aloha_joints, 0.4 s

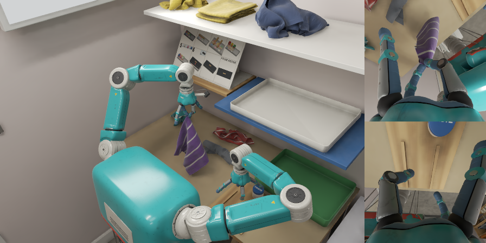R joints 96 66 -75 126 -77 86 30, 370 -197 120, -1 -1 -100, -64 -77 1, 60, tips 0 -37 123, 96 0 109, 0 36 123, -96 0 108. L joints 148 54 -104 90 -38 94 -31, 392 125 365, -1 -1 -100, 0 -100 1, 0, tips 0 6 122, 81 0 120, 0 -7 122, -75 0 122. Torso joints 303. Base. Camera -340 -722 1153, 51 62 -59, 73 -68 -8
[2.577, 0.934, -1.813, 1.569, -0.663, 1.634, -0.544, 0.00, 0.000, 0.006, 0.122, 0.081, 0.000, 0.120, 0.000, -0.007, 0.122, -0.075, 0.000, 0.122, 1.671, 1.156, -1.301, 2.207, -1.345, 1.502, 0.528, 0.48, 0.000, -0.037, 0.123, 0.096, 0.000, 0.109, 0.000, 0.036, 0.123, -0.096, 0.000, 0.108, 0.303, 0.000, 0.000, 0.000]

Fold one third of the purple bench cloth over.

[2.577, 0.934, -1.813, 1.569, -0.663, 1.634, -0.544, 0.00, 0.000, -0.009, 0.112, 0.085, 0.000, 0.117, 0.000, 0.012, 0.108, -0.076, 0.000, 0.122, 1.671, 1.156, -1.301, 2.207, -1.345, 1.502, 0.528, 0.48, 0.000, -0.038, 0.123, 0.096, 0.000, 0.108, 0.000, 0.036, 0.123, -0.096, 0.000, 0.109, 0.303, 0.000, 0.000, 0.000]
